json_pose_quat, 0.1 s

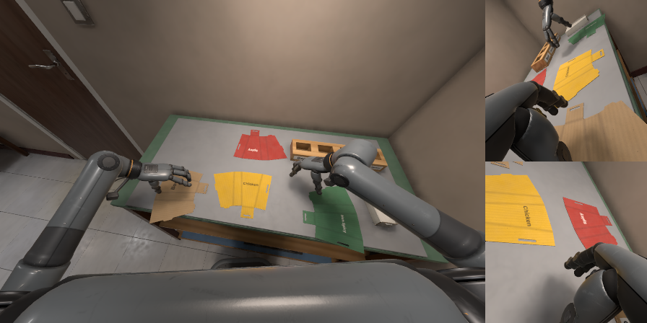R 412 -255 88, -17 -8 -98, 82 54 -19, 96, tips 17 -13 122, 29 106 123, 6 107 125, -18 107 121. L 421 249 74, 3 -15 -99, -22 96 -16, 96, tips 17 13 122, 29 -106 123, 6 -107 125, -18 -107 121. Base. Camera 123 -3 630, 59 -2 -81, -4 -100 0
{"right": {"position": [0.412, -0.255, 0.088], "rotation": [0.057, -0.471, -0.877, 0.076], "gripper": 0.096, "thumb": [0.017, -0.013, 0.122], "index": [0.029, 0.106, 0.123], "middle": [0.006, 0.107, 0.125], "ring": [-0.018, 0.107, 0.121]}, "left": {"position": [0.421, 0.249, 0.074], "rotation": [0.009, -0.110, 0.991, -0.079], "gripper": 0.096, "thumb": [0.017, 0.013, 0.122], "index": [0.029, -0.106, 0.123], "middle": [0.006, -0.107, 0.125], "ring": [-0.018, -0.107, 0.121]}, "base": [0.000, 0.000, 0.000]}

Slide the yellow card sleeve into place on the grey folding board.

{"right": {"position": [0.389, -0.182, 0.056], "rotation": [0.050, -0.368, -0.927, 0.058]}}
